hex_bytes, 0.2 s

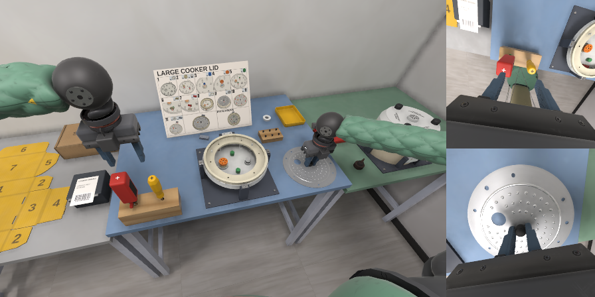R 361 668 521, -1 100 0, 98 1 22, 21. L -243 399 325, 0 100 0, 98 0 20, 62. Base. Head -10 48. Camera 687, 0 74 67, 100 0 0

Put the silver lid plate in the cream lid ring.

7FA7FA7F9800800800FFF7C36868FB7F68137B76F48007FE7FD800800
